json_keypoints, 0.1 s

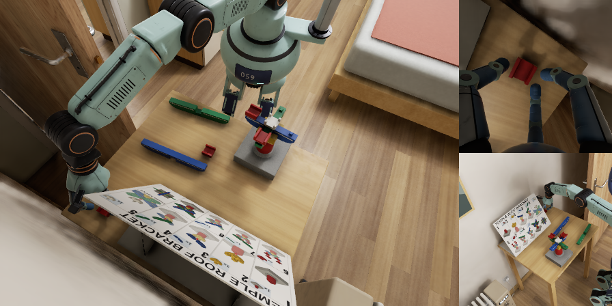R 685 -311 37, 28 -6 -96, -22 -98 0, 40, tips 0 -50 147, 15 9 146, -15 9 147. Camera 822 60 709, -49 -8 -87, -24 97 5
{"arm": {"points": [651.9, -303.6, 152.3, 691.6, -281.3, 37.2, 678.4, -340.2, 37.1], "thumb": [0.0, -50.3, 146.9], "index": [14.7, 8.5, 146.5], "middle": [-14.9, 8.7, 146.8]}}

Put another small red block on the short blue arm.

{"arm": {"points": [651.6, -302.5, 140.2, 691.4, -280.1, 25.2, 678.2, -339.3, 25.1], "thumb": [0.0, -51.0, 146.8], "index": [14.5, 8.6, 146.5], "middle": [-15.3, 8.4, 146.8]}}
